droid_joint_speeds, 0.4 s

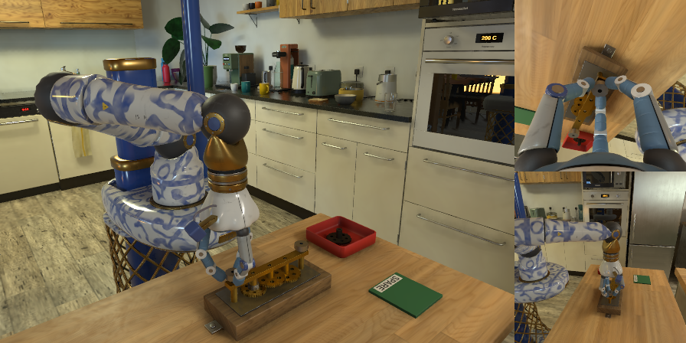R joints 71 65 89 102 -66 84 -143, 494 -147 940, 0 0 -100, -99 14 0, 20, tips 0 -18 147, 16 8 147, -16 10 146. Torso joints 509. Base. Camera 932 -462 1288, -72 62 -31, 65 76 -2

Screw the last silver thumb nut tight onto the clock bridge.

[-0.02, -0.29, -0.25, 0.02, 0.25, -0.27, 2.09, 0.96, 0.000, 0.004, -0.002, -0.008, -0.002, -0.004, 0.005, -0.005, -0.005, 0.001, 0.000, 0.000, 0.000]
